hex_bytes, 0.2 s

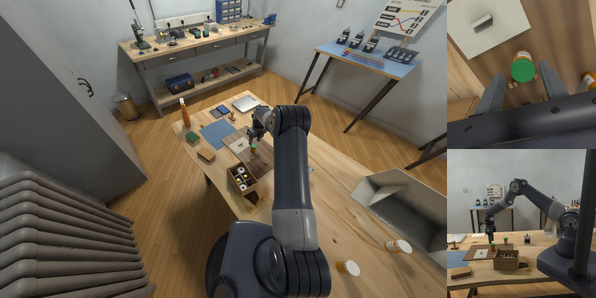R 193 708 600, 0 100 0, 88 0 48, 49. Base. Camera 810, 0 79 61, 100 0 0

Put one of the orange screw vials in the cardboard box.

8017FD8B38008008008D1800800800
